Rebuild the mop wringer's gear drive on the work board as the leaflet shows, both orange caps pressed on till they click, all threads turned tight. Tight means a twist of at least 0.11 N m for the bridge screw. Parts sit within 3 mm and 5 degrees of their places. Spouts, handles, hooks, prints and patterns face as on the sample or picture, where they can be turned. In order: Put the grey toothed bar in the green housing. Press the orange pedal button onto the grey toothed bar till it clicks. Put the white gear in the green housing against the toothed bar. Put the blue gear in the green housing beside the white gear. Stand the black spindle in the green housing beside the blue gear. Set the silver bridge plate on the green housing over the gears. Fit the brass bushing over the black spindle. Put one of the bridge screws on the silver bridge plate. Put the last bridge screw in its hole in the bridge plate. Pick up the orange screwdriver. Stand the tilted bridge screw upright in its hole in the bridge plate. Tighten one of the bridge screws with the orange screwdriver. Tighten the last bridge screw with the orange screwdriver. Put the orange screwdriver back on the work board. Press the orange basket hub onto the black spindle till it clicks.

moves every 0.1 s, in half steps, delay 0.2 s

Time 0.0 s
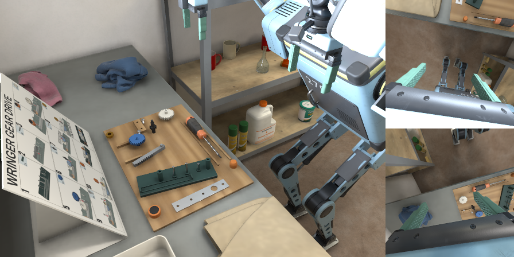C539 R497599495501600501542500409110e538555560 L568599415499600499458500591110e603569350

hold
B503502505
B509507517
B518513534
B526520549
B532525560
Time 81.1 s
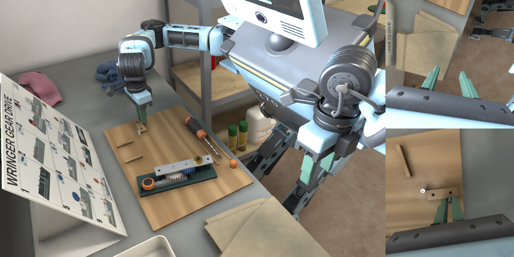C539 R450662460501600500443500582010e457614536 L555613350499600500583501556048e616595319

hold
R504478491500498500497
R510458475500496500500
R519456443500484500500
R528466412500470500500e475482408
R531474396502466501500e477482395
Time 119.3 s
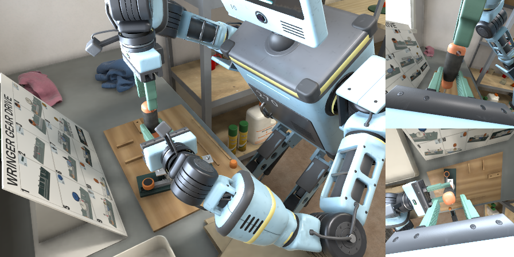C539 R471597390500600500453500588050e476573460 L470611393452507588588501548032e565642334

R500552500
R500534500
hold
hold
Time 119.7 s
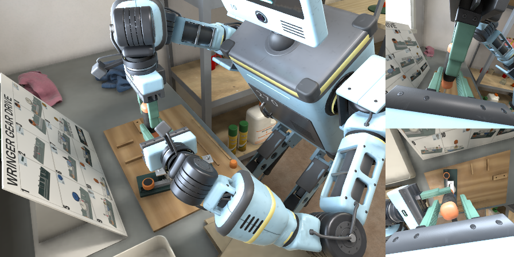C539 R471609390500600500453500588050e471578462 L470611393452507588588501548032e564642334

R503498499500500500460
R500500500500500500460
R500500500500500500460
hold
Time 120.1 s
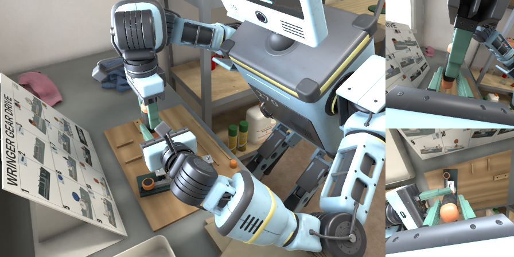C539 R471609390500600500453500588041e470579462 L470611393452507588588501548032e564642334

hold
hold
L500500500500500500513
hold
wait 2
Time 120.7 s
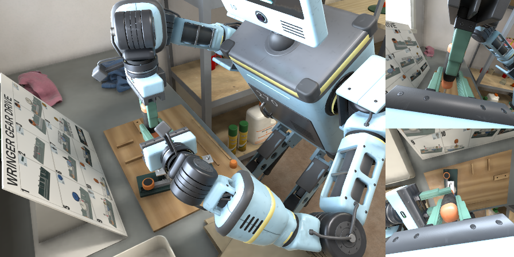C539 R471609390500600500453500588029e470579463 L470611393452507588588501548040e564642334

L507500490
L517498471e519496486
L525498452e529496481
L532496437e535496480
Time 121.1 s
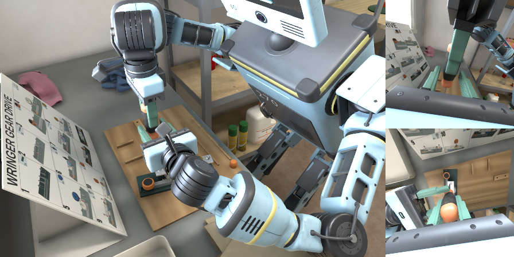C539 R471609390500600500453500588029e470579463 L471611391452507588588501548045e565642333

R500502500 L539494432e539498481
R499506504 L540494430e539496481
R500508507 L533496440e532496485
R498508506 L522496457e521496490
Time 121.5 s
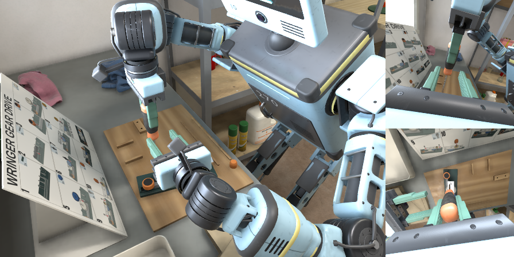C539 R471610390500600500453500588029e470579463 L478610378452507588588501548045e572642329

L512498475e511498495
R499502502 Le504500498
hold
hold
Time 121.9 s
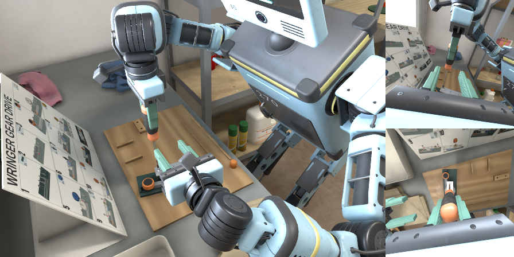C539 R470611391500600500453500588029e469580464 L482609369452507588588501548045e577641327

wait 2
R502502501501502498500
R502502501501506498500
R500502500501508498500
R500504500502506501500
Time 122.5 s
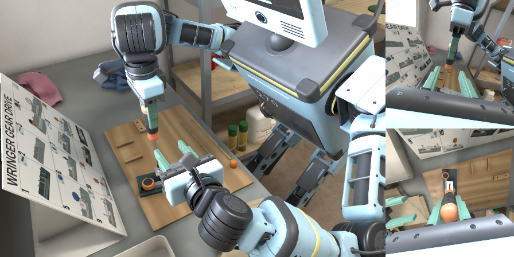C539 R471611391501600500454500589029e469580464 L482609370452507588588501548045e577641327

R500510500
R500512500500508500500
R500508500498548499500
R502504501500590500500e501490506
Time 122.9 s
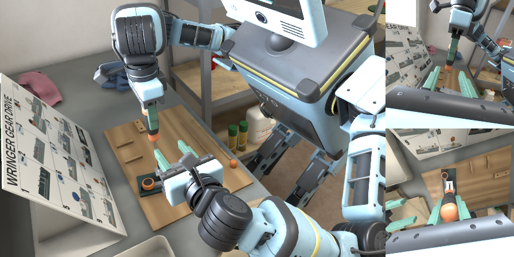C539 R471612391501600501457499590029e469581464 L482609370452507588588501548045e577641327

R501502498500612500500
R500502500501616498500e504486505
R500502500500616500500
R502502501500616500500
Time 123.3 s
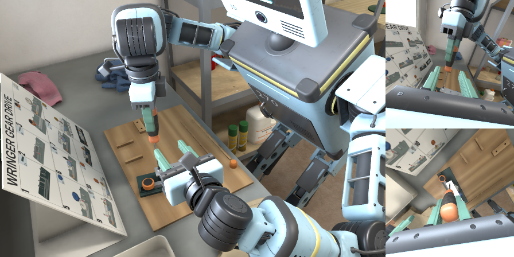C539 R471613391501600500511500599029e469580465 L482609370452507588588501548045e577641327

R501502498500616500500e504488508
R501502498498616499500
R501502498498616499500e506482509
R501502498498616499500
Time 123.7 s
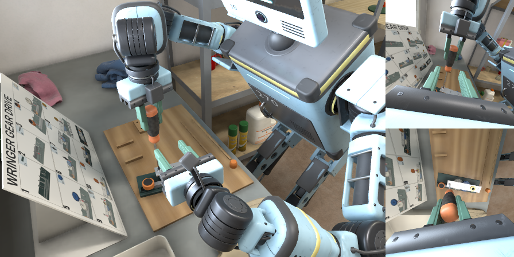C539 R471613391501600500583499556029e470577466 L482609370452507588588501548045e577641327

R499502497498616499500e508482506
R499502497500616500500
R499502497500616500500
R498502499499616502500e508482506
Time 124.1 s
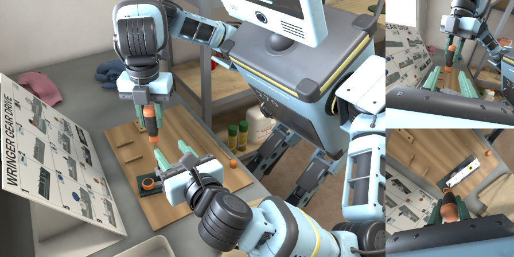C539 R471613391501600500597499474029e471573467 L482609370452507588588501548045e577641327

R498502499497616501500
R500502500499616502500e514476504
R498502499499616502500
R498502499499616502500e516478501
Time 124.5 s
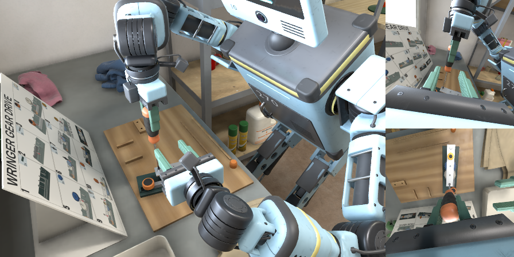C539 R471613391501600500543500410029e473570467 L482609370452507588588501548045e577641327

R498502499500616500500
R498502499500616500500e518478498
R498502499499616502500
R500502500499608502500
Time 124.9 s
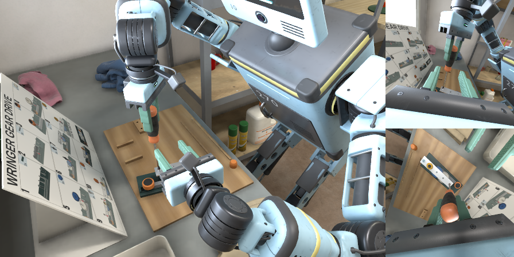C539 R471613391500600500460500408029e477565467 L482609370452507588588501548045e577641327

R500502500499568502500
R498502499500524500500
R498502499500504500500
hold
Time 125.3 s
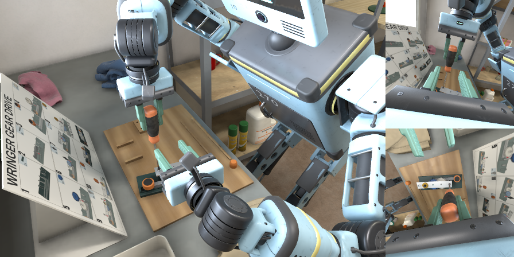C539 R471613391500600500410500457029e479562467 L482609370452507588588501548045e577641327

R500500500
R500496500500488500500
R503490499500472500500e488514499
R502492501500438500500e474530499
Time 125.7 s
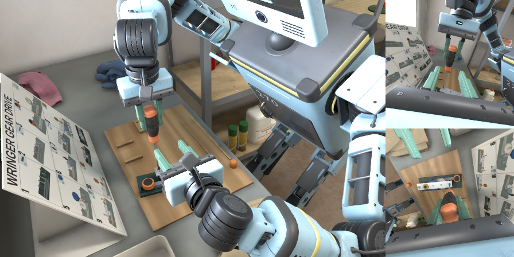C539 R471613391500600501409500460029e480562467 L482609370452507588588501548045e577641327

R499498502500404500500
R499500502500386500500 L500500500
R502500501500384500500
R502500501500384500500e489516498
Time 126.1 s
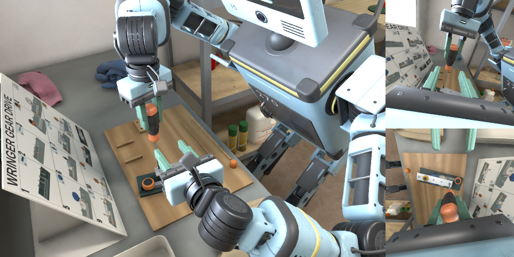C539 R471612391500600500434500424029e475567467 L482609370452507588588501548045e577641327

R500500500502382501500
R500498500500382500500
R500500500500384500500e491516499
R499500502500388500500
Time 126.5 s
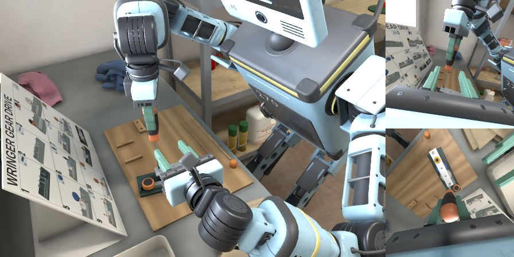C539 R471612391500600500515500401029e472571467 L482609370452507588588501548045e577641327

R499500502500392500500e496506499
R500500500500390500500
R500500500500386500500e497510498
R500502500500382500500
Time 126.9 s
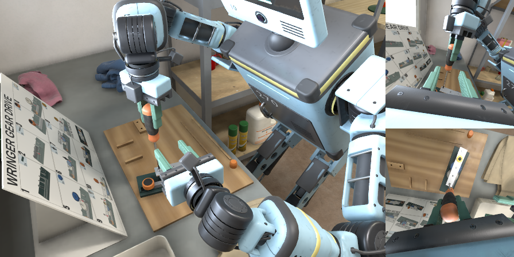C539 R471612391501600500584499445029e471574467 L482609370452507588588501548045e577641327

R498500499500382500500
R498498499499382502500e496512495
R500500500500384500500
R500500500500382500500e498510496
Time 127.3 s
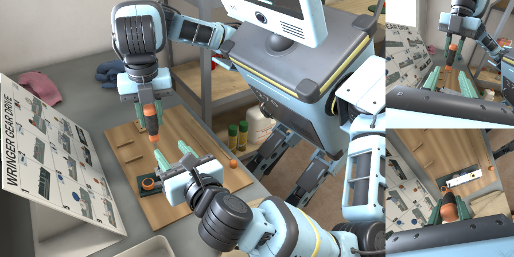C539 R471612391502600499596499528029e469578466 L482609370452507588588501548045e577641327

R500500500500382500500
R500500500499384502500
R501500498500384500500e500510493
R501500498502382501500
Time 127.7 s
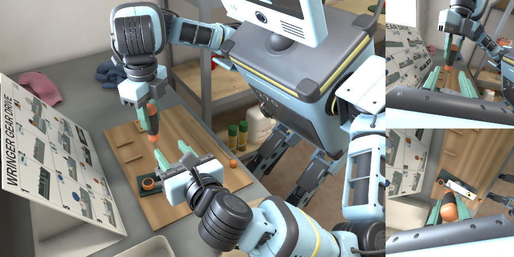C539 R471612391502600500541499591029e469580464 L482609370452507588588501548045e577641327

R501500498500386500500
R498506499500422500500
R497512501
R500512500500534500500
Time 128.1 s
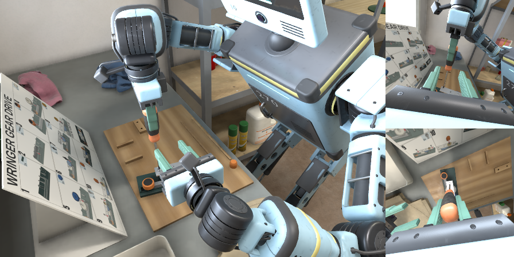C539 R471612391501600501458500591029e469583463 L482609370452507588588501548045e577641327

R502506501500588500500
R500506500500614500500e499494509
R499506502499620497500
R500506500499622497500
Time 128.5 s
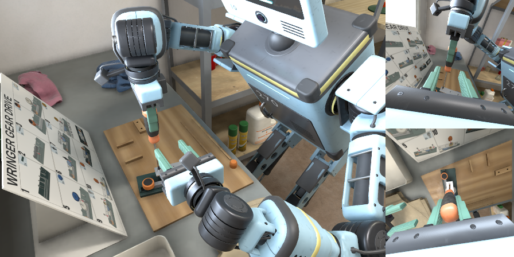C539 R471613391500600501473499596029e468584463 L482609370452507588588501548045e577641327

R500506500500622500500e501488506
R503506499500622500500
R500506500500622500500
R500506500500622500500e503488507
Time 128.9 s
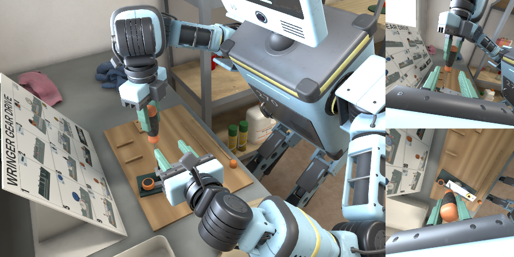C539 R471613391501600500557499582029e468582464 L482609370452507588588501548045e577641327

R500506500500622500500
R500506500500622500500e504484505
R500506500500622500500
R500506500500622500500e506484506
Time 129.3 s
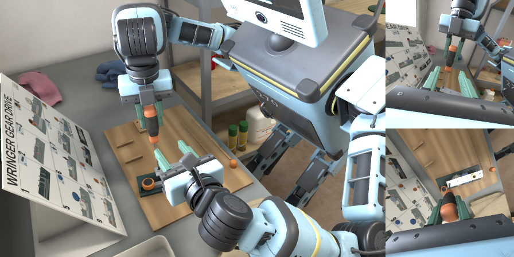C539 R471613391501600499600500509029e469579466 L482609370452507588588501548045e577641327

R498506499500622500500
R499506497500622500500e508484503
R499506497500622500500
R498506499500622500500e511482502
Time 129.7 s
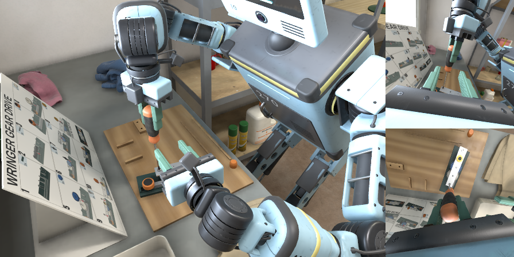C539 R471613391500600499570499428029e470576467 L482609370452507588588501548045e577641327

R498506499500622500500
R498506499500622500500e512480503
R500506500500622500500
R500506500500622500500
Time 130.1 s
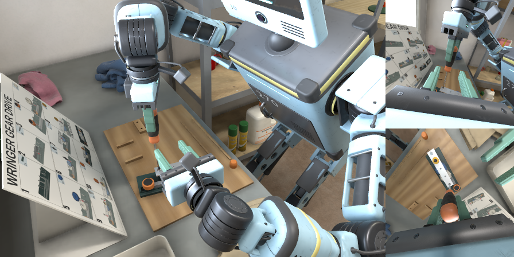C539 R471614391500600500489500401029e472572467 L482609370452507588588501548045e577641327

R499506497500618500500e514482500
R498506499500582500500
R500506500500536500500
hold
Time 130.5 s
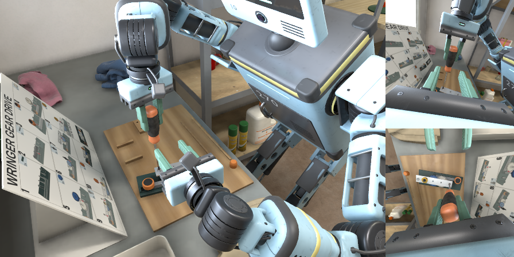C539 R471614391500600500417500445029e475568467 L482609370452507588588501548045e577641327

hold
R498496499501492498500
R500490500501476498500
R500490500500440500500
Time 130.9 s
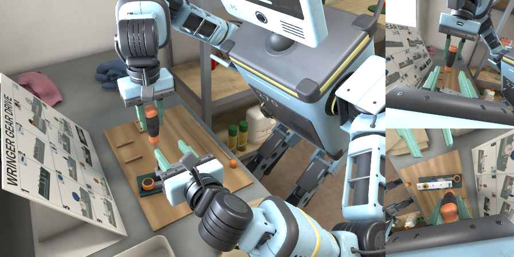C539 R471614391500600500409500458029e475567467 L482609370452507588588501548045e577641327

R502498501500404500500e490512501
R502502501500388500500
R500500500500384500500
R500500500500384500500e491516499
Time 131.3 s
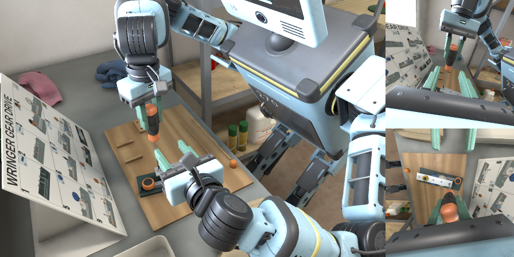C539 R471612391500600500435500424029e474569467 L482609370452507588588501548045e577641327

R500500500500382500500
R501498503502382501500
R501500503500382500500e490516501
R499500502500382500500
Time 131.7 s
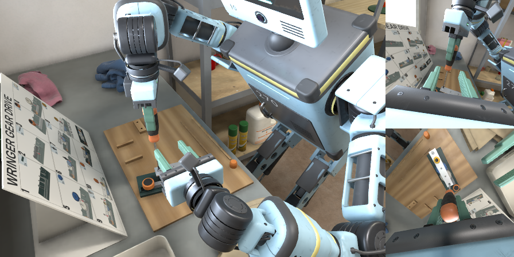C539 R471612391500600500515500401029e472573467 L482609370452507588588501548045e577641327

R497500501500384500500
R500502500500384500500e494514494
R500500500500382500500
R500498500500382500500
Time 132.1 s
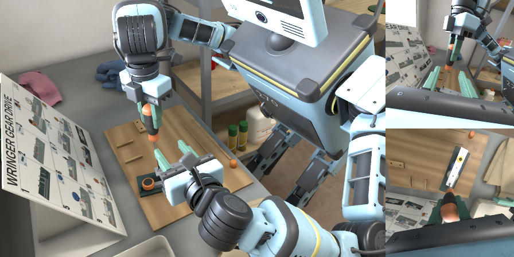C539 R471612391501600499585499448029e469577466 L482609370452507588588501548045e577641327

R498500499500384500500e497512493
R498500499500384500500
R500500500500382500500
R500500500500382500500e499508497
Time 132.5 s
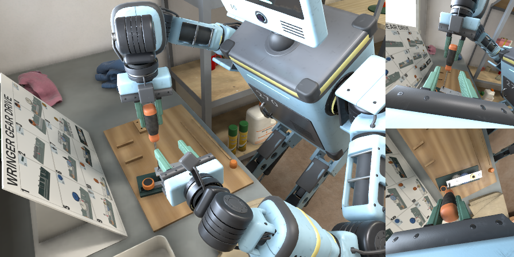C539 R471612391502600500595499531029e469580465 L482609370452507588588501548045e577641327

R500500500500382500500
R501498498499382502500
R499500497500384500500e501510491
R500500500500384500500
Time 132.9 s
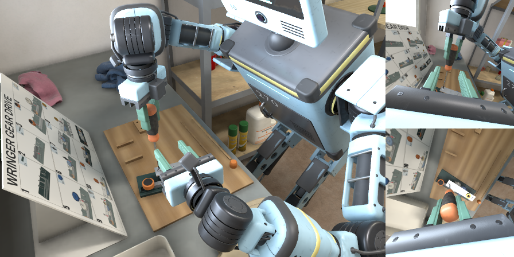C539 R471612391502600501537499593029e468582464 L482609370452507588588501548045e577641327

R500502500500390500500e499506497
R500508500500430500500
R500512500500482500500e498496506
R500510500500546500500e499492509
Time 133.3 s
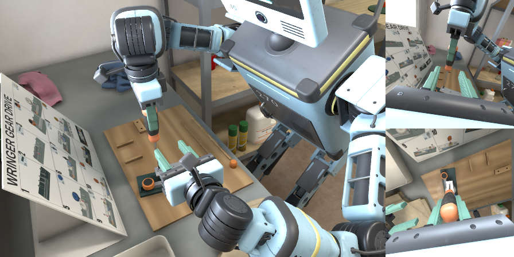C539 R471613391501600501455500589029e468584463 L482609370452507588588501548045e577641327

R500508500500594500500e500490507
R500506500500616500500e499494504
R500506500500620500500
R500506500500622500500e501490506
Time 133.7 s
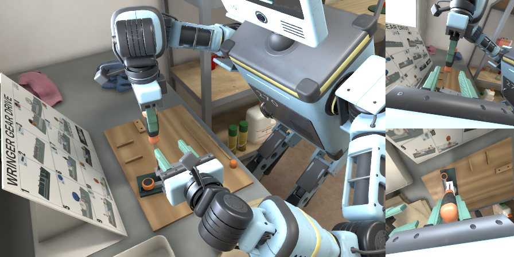C539 R471614391501600500477500597029e468582464 L482609370452507588588501548045e577641327

R500506500501622498500
R500506500500622500500
R500506500500622500500e502488508
R500506500500622500500
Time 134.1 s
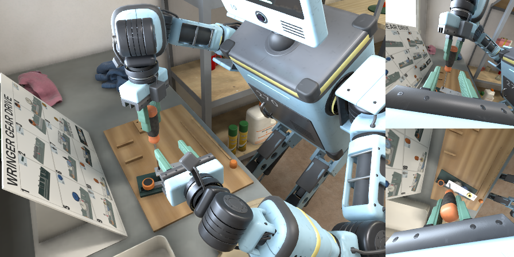C539 R471614391501600500560499580029e468580465 L482609370452507588588501548045e577641327

R500506500500622500500e504484508
R500506500500620500500
R500506500500622500500e507482504
R500506500500622500500
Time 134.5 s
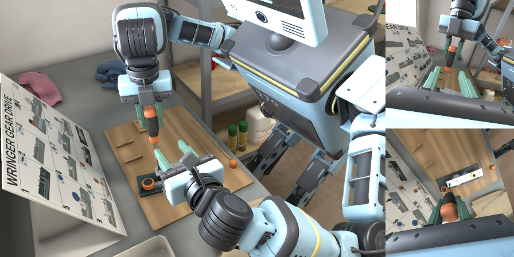C539 R471614391501600500599499515029e469577466 L482609370452507588588501548045e577641327

R500506500500622500500e508482503
R500506500500622500500
R501506498500622500500e511482502
R499506497500622500500
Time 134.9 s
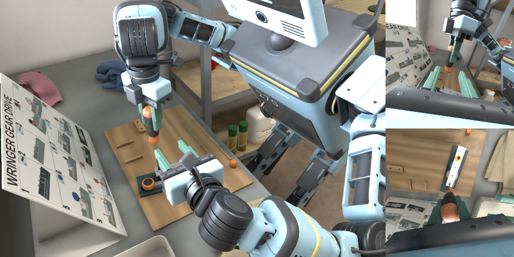C539 R471614391500600499566499425029e471574467 L482609370452507588588501548045e577641327

R498506499500622500500e514480500
R498506499500622500500
R498506499500622500500
R498504499500620500500e516478498
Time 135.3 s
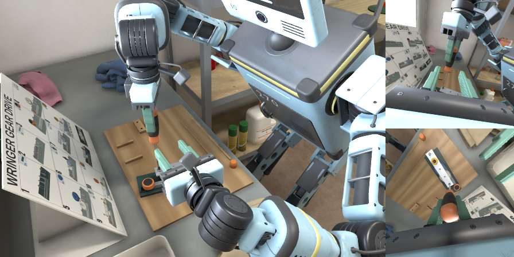C539 R471614391500600500484500401029e473570467 L482609370452507588588501548045e577641327

R498504499500614500500
R500504500500572500500
R500504500500528500500
hold
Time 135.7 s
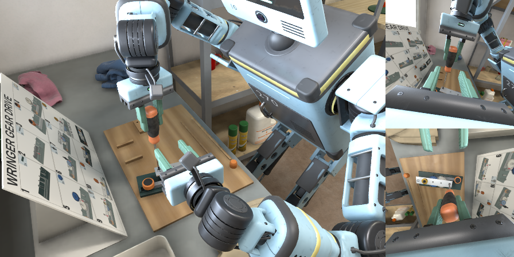C539 R471614391500600501414500448029e476565467 L482609370452507588588501548045e577641327

hold
R500496500500490500500
R501490498500474500500
R500492500500438500500e497506498
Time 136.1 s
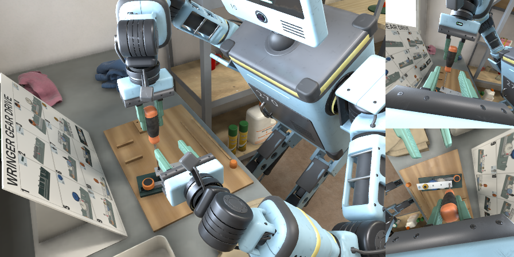C539 R471614391500600500409500459029e477565467 L482609370452507588588501548045e577641327

R502498501502402501500e491512499
R502500501502386501500
R500498500500384500500e486518500
R499502502501384498500
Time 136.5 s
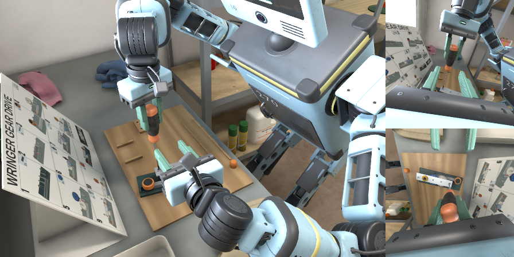C539 R471613391499600501435500424029e476567467 L482609370452507588588501548045e577641327

R499500502500384500500e487518501
R499500502500382500500
R502498501500382500500e491516496
R500500500502384501500
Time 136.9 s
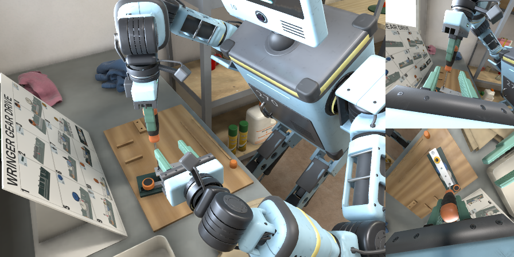C539 R471613391500600500515500401029e472571467 L482609370452507588588501548045e577641327

R500500500500382500500e493514496
R499502502500382500500
R499500502500382500500
R500500500502384501500e497514491
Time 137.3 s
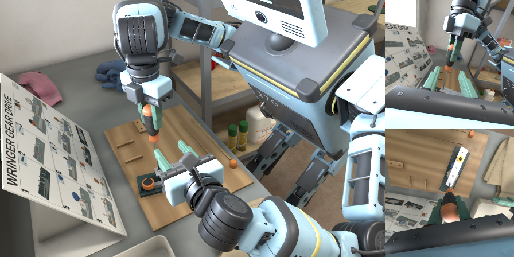C539 R471613391501600499585499448029e470575467 L482609370452507588588501548045e577641327

R498500499502384501500
R498500499500382500500e497512493
R500500500500382500500
R500500500500382500500
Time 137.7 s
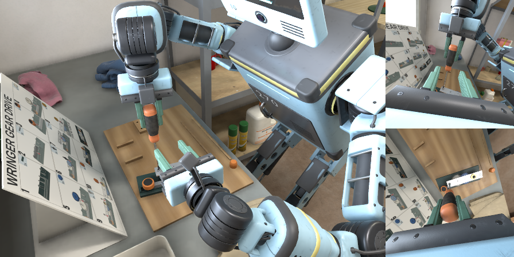C539 R471613391501600500595499531029e469578465 L482609370452507588588501548045e577641327

R500500500500382500500e498510496
R499500497500382500500
R501500498500384500500
R501500498500382500500e500508493
